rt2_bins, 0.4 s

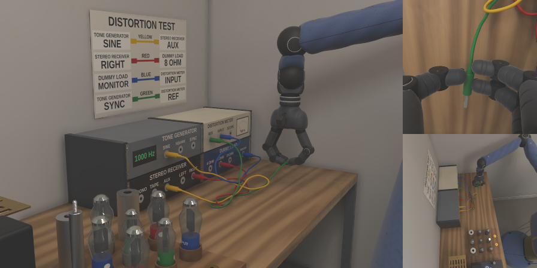R 702 -504 73, 1 0 -100, 98 20 0, 6, tips 0 -16 159, 15 11 160, -15 13 161. Base. Camera -5 528 403, 71 -68 -19, -69 -72 0

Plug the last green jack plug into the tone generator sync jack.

0 135 164 157 128 128 223 255 128 128 128 128 128 128 128 128 128 128 128 128
